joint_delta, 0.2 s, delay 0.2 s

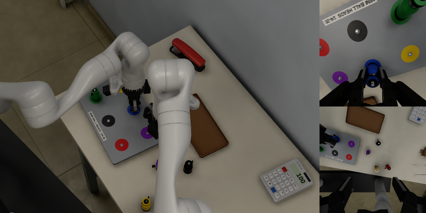R joints 123 -30 71 87 29 102 132, 378 -263 302, 0 0 -100, 0 -100 0, 85. L joints 73 56 72 77 -53 83 -145, 485 -24 55, 0 0 -100, 62 79 0, 27. Camera -112 -672 1594, 37 33 -87, 70 -71 3

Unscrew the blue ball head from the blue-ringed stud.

R499500499500500500500500 L509520544498469529299490
